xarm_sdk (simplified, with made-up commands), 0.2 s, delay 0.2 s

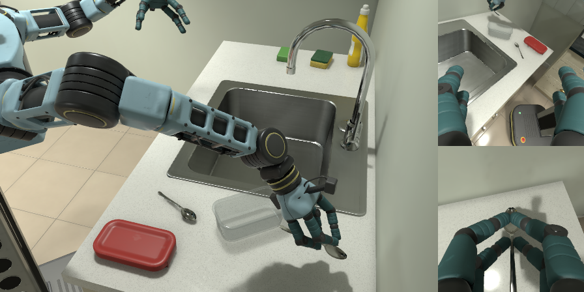R 527 -653 1008, 35 -54 -76, -84 -54 0, 0, tips 19 -7 130, 19 6 130, -19 10 131, -19 -8 131. L 496 54 1197, -19 -87 -46, -97 8 24, 112, tips 19 66 131, 19 -66 131, -19 -66 131, -19 66 131. Camera 118 -992 1626, 37 69 -62, 88 -47 -1
right.set_servo_cartesian([526.9, -653.1, 1007.6, -179.7, -40.1, -57.2])
right.set_gripper_position(0)
right.move_thumb(18.6, -7.3, 130.2)
right.move_index(18.6, 6.0, 130.4)
right.move_middle(-18.6, 10.3, 130.8)
right.move_ring(-18.6, -7.8, 130.6)
left.set_servo_cartesian([496.3, 54.2, 1196.5, 152.4, -58.7, -70.5])
left.set_gripper_position(850)
left.move_thumb(18.6, 66.1, 131.0)
left.move_index(18.6, -66.2, 131.0)
left.move_middle(-18.6, -66.2, 131.0)
left.move_ring(-18.6, 66.2, 131.0)

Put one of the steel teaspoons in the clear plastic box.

right.set_servo_cartesian([515.0, -593.7, 1037.2, -179.9, -31.8, -39.0])
right.move_thumb(18.6, -5.6, 129.3)
right.move_index(18.6, 2.9, 128.9)
right.move_middle(-18.6, 6.0, 129.0)
right.move_ring(-18.6, -3.7, 128.8)
left.set_servo_cartesian([496.6, 54.0, 1196.4, 152.5, -58.7, -70.6])
